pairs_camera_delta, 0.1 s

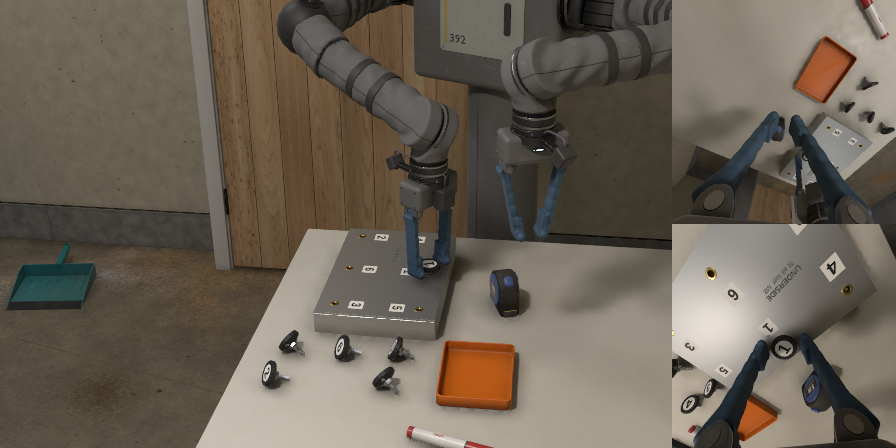R 159 65 1873, 4 89 46, 72 -34 60, 49. L 294 7 1656, 5 89 45, -99 11 -12, 18. Camera 1776, -5 -89 -45

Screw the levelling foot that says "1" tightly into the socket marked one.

R: position x=+0 y=+0 z=+0 rotation rx=-1.2 ry=-31.1 rz=-16.1 | L: position x=+0 y=+0 z=+0
